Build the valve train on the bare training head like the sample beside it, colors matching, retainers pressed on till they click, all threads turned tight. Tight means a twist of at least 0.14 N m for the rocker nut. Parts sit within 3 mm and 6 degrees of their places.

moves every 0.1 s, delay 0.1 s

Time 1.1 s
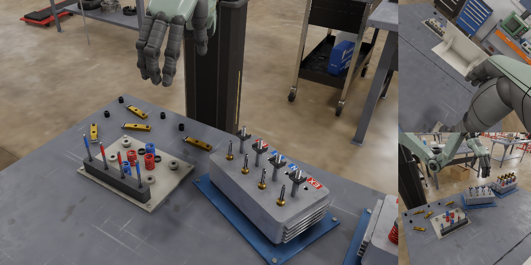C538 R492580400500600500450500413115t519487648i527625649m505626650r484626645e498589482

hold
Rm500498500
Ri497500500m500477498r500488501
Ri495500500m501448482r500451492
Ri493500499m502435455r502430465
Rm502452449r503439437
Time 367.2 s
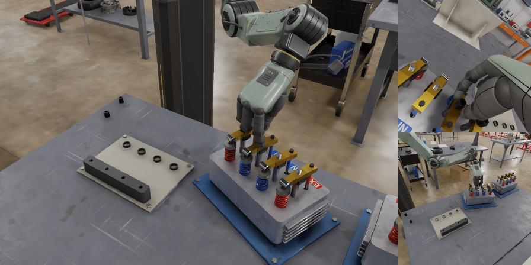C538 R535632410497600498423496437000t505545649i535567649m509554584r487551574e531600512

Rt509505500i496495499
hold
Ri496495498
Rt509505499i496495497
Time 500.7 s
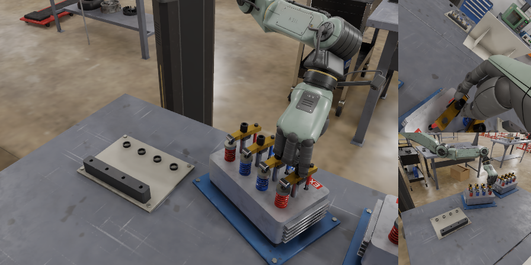C538 R551631385497600498441497419000t507546649i533566650m508554583r487551574e538576494

Rt508504499i496495498
Rt509505498i495495497
Rt510505498i495495497
Rt510506498i495495497
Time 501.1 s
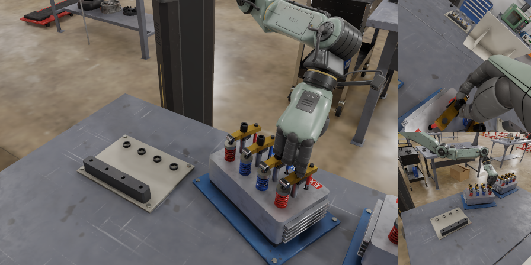C538 R551631385497600498441497419000t510543649i529568650m508554583r487551574e538576494

Rt511507497i496494497
Rt510508497i496493497
Ri498493498
Rt504500500i498502500
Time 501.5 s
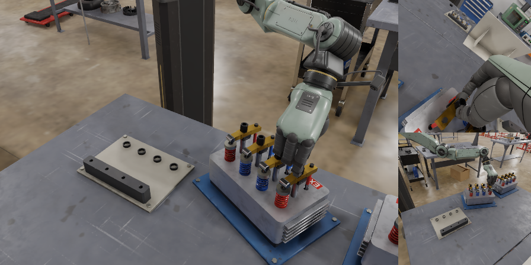C538 R551632385497600498441497419004t517540649i522570650m508554583r487551574e538576494

Rt503497500i499505500
Rt502496500
R500500500t497498500i503503500
Rt490501500i509500500
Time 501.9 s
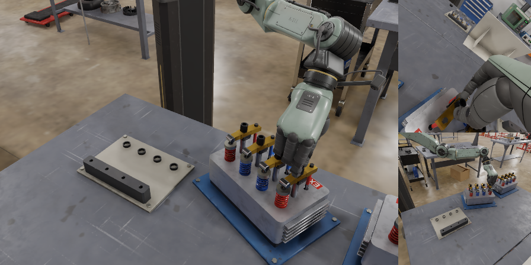C538 R551631385497600498441497419009t520536649i521575650m508554583r487551574e538576494

Rt485506500i513495500
Rt487508500i512493500
Rt494509500i505492500
Rt503509500i499492499
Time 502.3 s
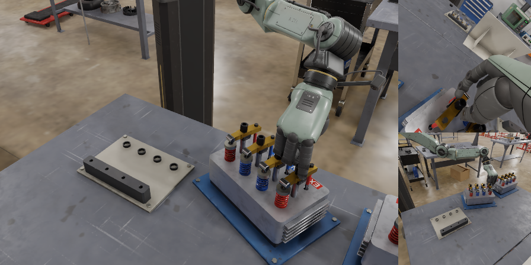C538 R551631385497600498441497419001t505542649i535570650m508554583r487551574e538576494

Rt508510499i494491498
Rt509506499
Rt508504499i496495498
Rt508504499i497495498
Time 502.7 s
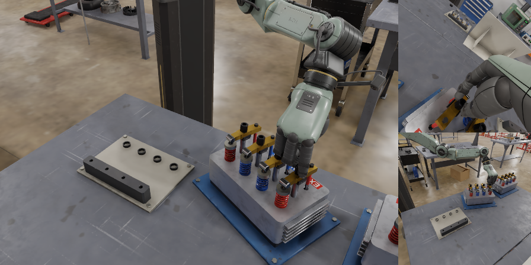C538 R551632385497600498441497419000t508546649i532566650m508554583r487551574e538576494

R500500500t508504499i496495498
Rt509505498i495495497
Rt511506498i495495497
Rt511507498i495494497
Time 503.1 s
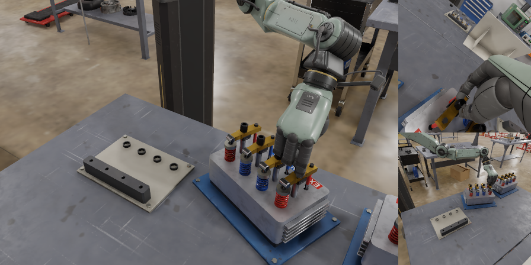C538 R551632385497600498441497419000t511543649i528569650m508554583r487551574e538576494

Rt511508498i496494498
hold
Rt506500500i498501500
Rt504498500i499503500
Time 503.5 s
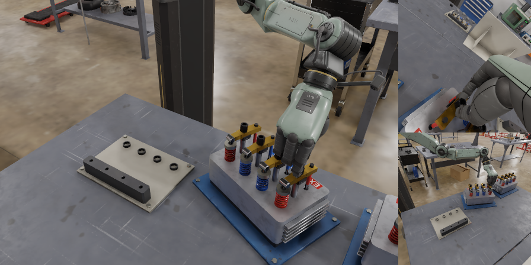C538 R551632385497600498441497419003t517540649i522571650m508554583r487551574e538576494

Rt503496499i499505499
Rt499497499i501504499
Rt492500499i506502500
Rt487504500i512497500
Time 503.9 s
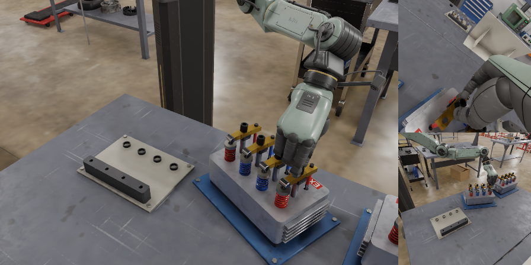C538 R551632385497600498441497419009t519536649i522575649m508554583r487551574e538576494

Rt486508500i513493500
Rt492508500i508492500
Rt500509500i501492500
Rt506509499i495491498
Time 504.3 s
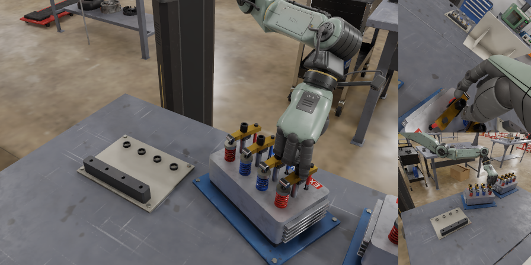C538 R551632385497600498441497419000t505543649i536569650m508554583r487551574e538576494

Rt508509499i494491497
Rt508505500i496495499
Ri497495498
Rt510504499i497495498
Rt511504499i496495498
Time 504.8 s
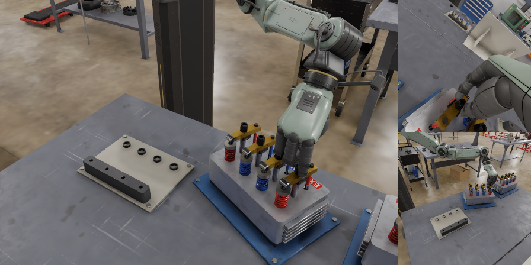C538 R552632385497600498442497419000t507546649i531566650m508554583r487551574e538576494

Rt512504498i494495497
Rt514504498i494495497
Rt513505498i494494497
Rt512505499
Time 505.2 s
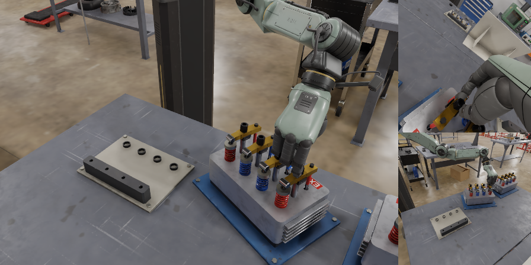C538 R550632385497600498441497419000t512544648i525568650m508554583r487551574e538576494

hold
Rt508495501i499504501
Rt508492501i499507501
Rt507492501i499507500
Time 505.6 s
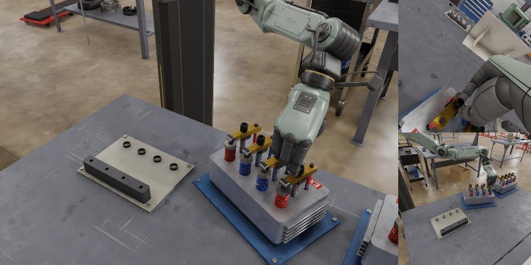C538 R550632385497600498441497419001t513541648i521570650m508554583r487551574e538576494

Rt500498500i504504500
Rt490502500i510499500
Rt485507500i513495500
Rt489508500i510492500
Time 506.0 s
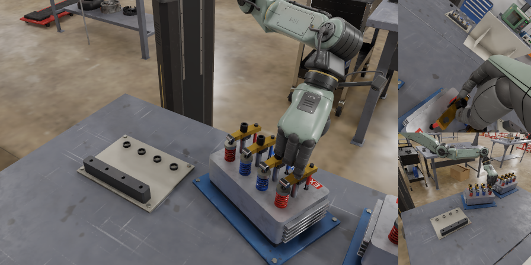C538 R552632385497600498441497419008t513537649i528574650m508554583r487551574e538576494

R499500500t496509500i504492500
R500500500t504509500i498491499
R501500500t508509499i495491497
Rt509505500i496494498
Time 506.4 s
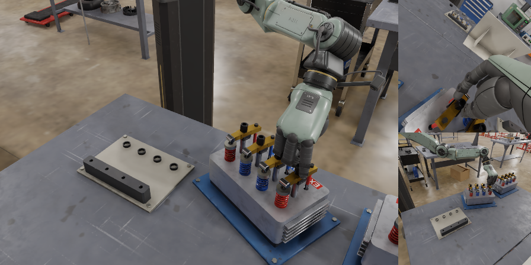C538 R551632385497600498441497419000t506546649i534565650m508554583r487551574e538576494

Ri496495498
Rt509504499i496496498
Rt510504499i495496498
Rt512503499i495496498
Rt513503499i494495497
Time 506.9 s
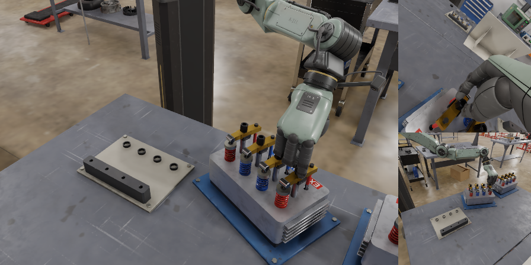C538 R551632384497600498442497419000t507546648i529568650m508554583r487551574e538576494

Rt513504498i495494497
Rt512505498
Ri498495498
Rt509504499
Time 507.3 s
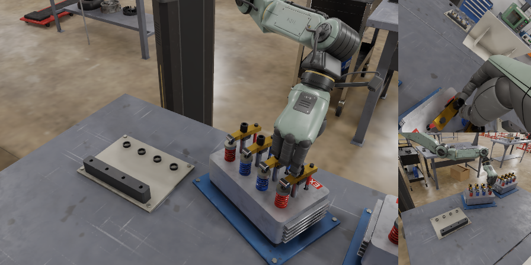C538 R550632385497600498441497419000t512544647i523568649m508554583r487551574e538576494

Rt509499501i499500500
Rt509493502i499506501
Rt508492502i499508501
hold
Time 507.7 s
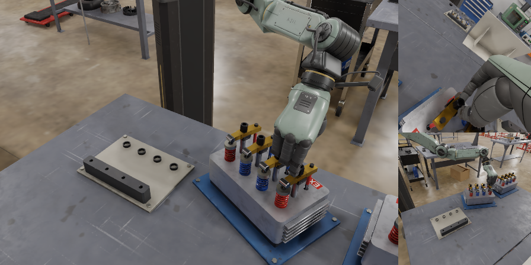C538 R550632385497600498441497419005t515539649i521572650m508554583r487551574e538576494

Ri500503500
Rt499499500
hold
R498499500t500500499m500500501
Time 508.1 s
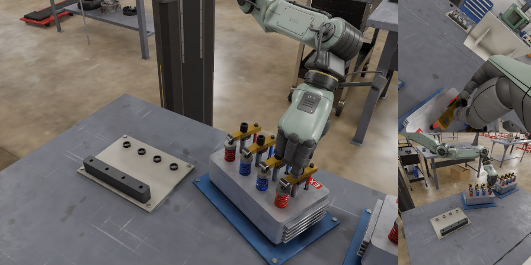C538 R552632385497600498441497419010t520536649i521576650m508554583r487551574e538576494

R499500500m500498505r500498504
R501500500r500498505
Rt500498500i499502500m500499505
R501500500i499502500r500499502
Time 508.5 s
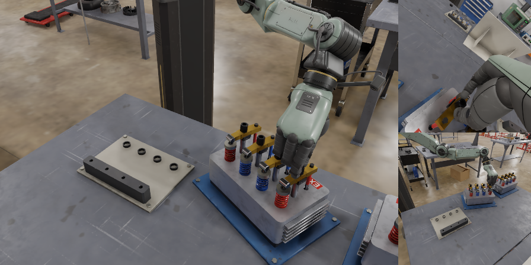C538 R551632384497600498441497419009t520536648i521576650m508552588r487549578e538576494

R500501501
Ri500501500
Rt500499500
R500501500
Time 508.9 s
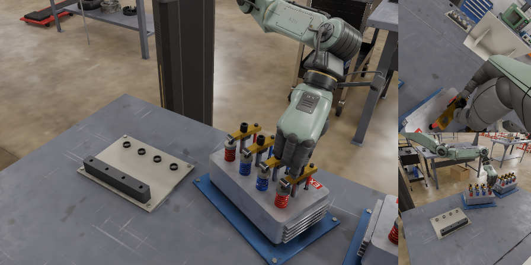C538 R551632385497600498441497419012t519535649i521578650m508552589r487548579e538576494

hold
hold
R500500500
R500501500
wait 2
R500502500
hold
R500500500
hold
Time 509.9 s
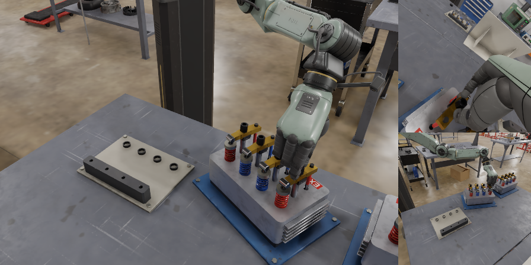C538 R551632385498600498441497419012t519534648i521578650m508552590r487548579e538576494

hold
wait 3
Rt500501500i500498500
Rt500504500i500495500
hold
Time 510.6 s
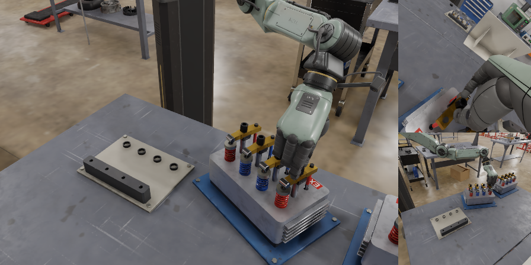C538 R551632385497600498441497419012t519534648i521578650m508552590r487548579e538576494

Rt500504500i500495500
Rt500504500i501495500
Rt500504500i501495500
Rt500504500i500499500
